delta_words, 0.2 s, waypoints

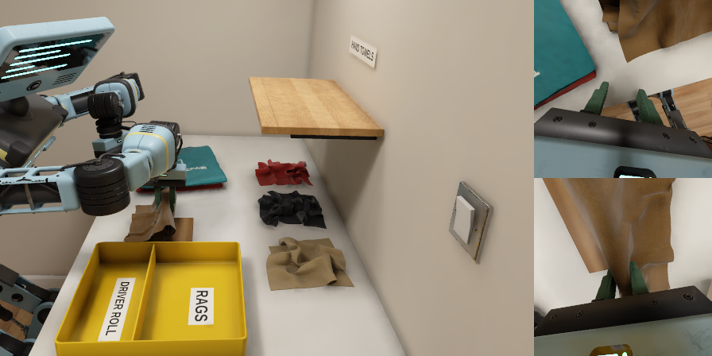R -243 614 1178, -1 100 0, -99 0 -11, 23. L -393 578 1290, 17 98 -7, -41 1 -91, 50. Base. Camera 661, 2 40 92, 100 -5 0

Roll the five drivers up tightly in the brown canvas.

R up 3 close 4 L right 0 B500500500
